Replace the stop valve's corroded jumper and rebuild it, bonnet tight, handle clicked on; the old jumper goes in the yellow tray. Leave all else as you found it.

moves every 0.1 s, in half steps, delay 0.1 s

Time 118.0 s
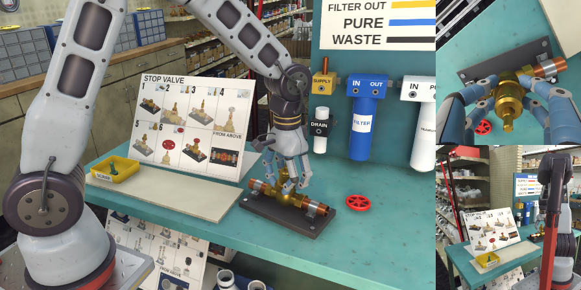C525 R532607418500600500461500592027t520480645i518522645m482522645r482478645e463482395

R500498500500608500500
R500498500502608501500
R502498501502608501500
R502498501500608500500
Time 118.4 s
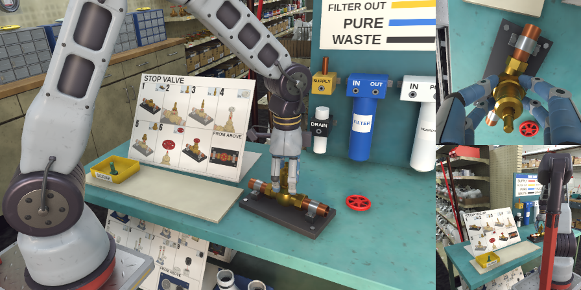C525 R532607418500600500549500587027t520480645i518522645m482522645r482478645e463482395

R502498501500608500500
R500498500500608500500
R501498498502608501500
R503498499502608501500
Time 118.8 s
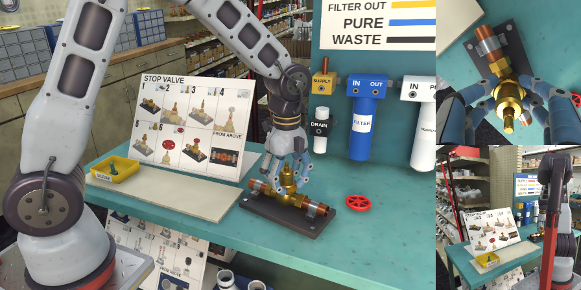C525 R532607418500600500594500535027t520480645i518522645m482522645r482478645e463482395

R501498498500608500500
R500498500500608500500
R500498500500608500500
R501498498500608500500
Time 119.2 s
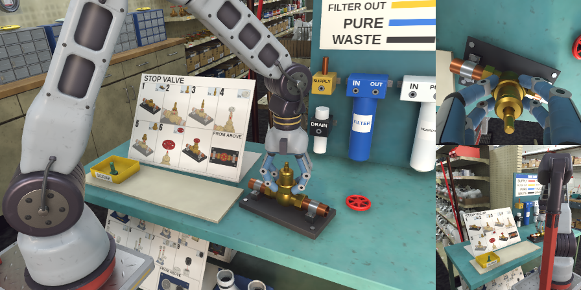C525 R532607418500600500585500448027t520480645i518522645m482522645r482478645e463482395

R501498498500608500500
R501498498502608501500
R501498498501608498500
R501498498500604500500
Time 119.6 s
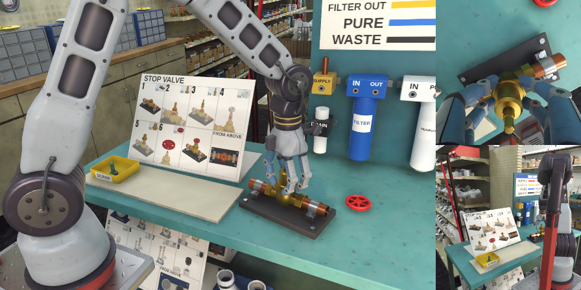C525 R532607418499600500532500405027t520480645i518522645m482522645r482478645e463483395

R501498498500590500500
R500498500500574500500
R500498500501558498500
R500498500501546498500
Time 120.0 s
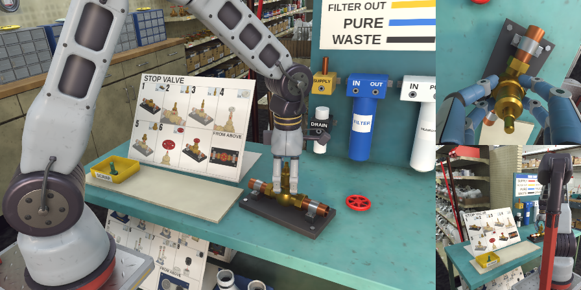C525 R532607418500600500466500406027t520480645i518522645m482522645r482478645e463483395

R501498498500536500500
R501498498500526500500
R500498500500516500500t499532483i501456472m501454472r501544473
R500498500500510500500
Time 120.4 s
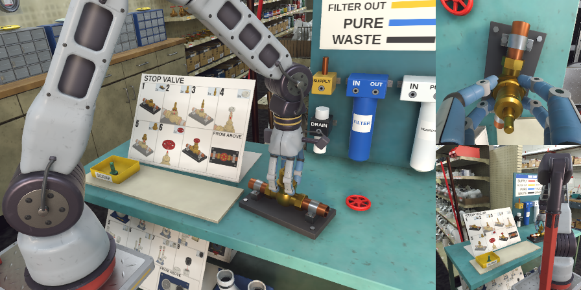C525 R532607418500600500451500413027t519478645i518521645m482523645r482479645e463483395

Ri501456473m501454472r501543473
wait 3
R500496500
hold
hold
Rt500518493i501475489m501474489r501525489
Rt500499500i500499500m500499500r500501500
Ri500501500m500500501r500499500
hold
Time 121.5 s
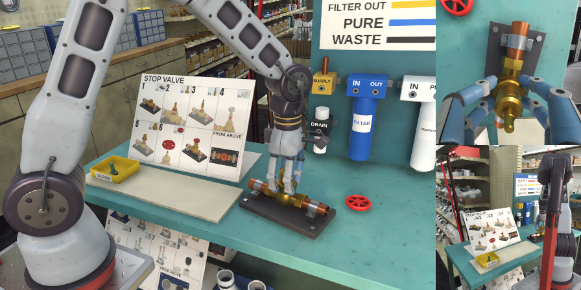C525 R532607418500600500450500413031t518476646i518523646m482525646r482477646e463482395

Rt500500499m500499500
Ri500500499m500499499r500500499
Rt500496500i500504500m500503499r500496500
Rt500490501i500510500m500508499r500490500
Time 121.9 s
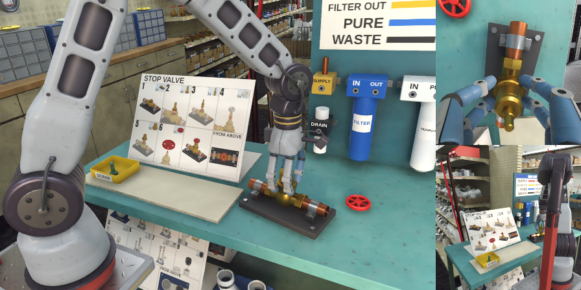C525 R532607418500600500448500414033t518475645i518524646m482526647r482476646e463482395

Rt500486501i500516500m500514499r500484500
Ri500513501m500511501r500488501
Rt500495501i500507501
Rt500499500
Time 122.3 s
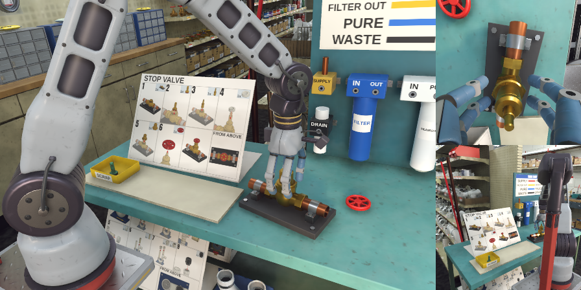C525 R532607418500600500448500415061t518462646i518538646m482538646r482462646e463482395

R500490500
R498470499
R498450499
R500438500
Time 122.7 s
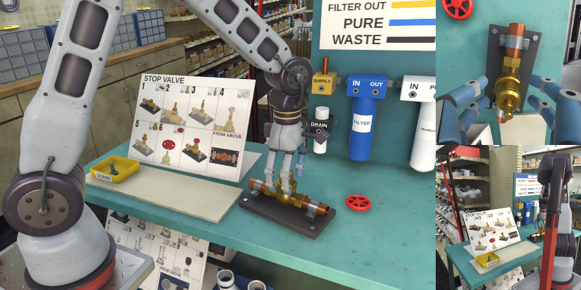C525 R532602418500600500448500415062t518462646i518539647m482539647r482461647e461481394

R504428500
R513418500
R538436500
R570478502
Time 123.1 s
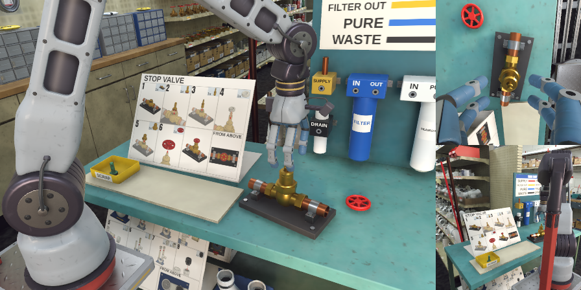C525 R536585418500600500448500415062t518462646i518539647m482539647r482461647e455478392

R591522505
R593548504
R591560505
R589564504
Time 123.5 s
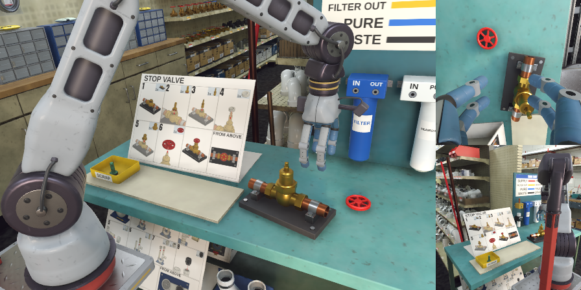C525 R553591418499600500448500415062t518462646i518539647m482539647r482461647e468485394

R585566502
R583570501
R571570504
R551568504
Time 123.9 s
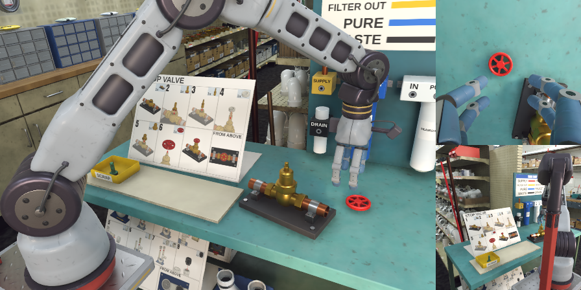C525 R573608419499600500448499415062t518462646i518539647m482539647r482461647e490503398

R530554501
R515540500
R504522500
hold
